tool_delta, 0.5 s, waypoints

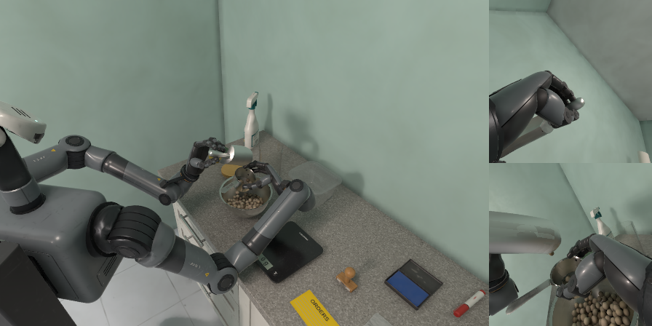R 7 700 841, -96 25 14, 7 -25 97, 67, tips 17 4 124, 27 84 125, 6 91 125, -16 83 121. L -89 527 740, 75 -40 -54, -5 77 -63, 15, tips 17 -30 123, 25 -62 124, 6 -61 124, -14 -59 120. Camera 874, 0 61 80, 100 0 0

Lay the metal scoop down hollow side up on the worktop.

R502502497499492505485t501522499i499490499m500488499r500497500 L505526489465486518485t503468486i498520492m500509496r500503499
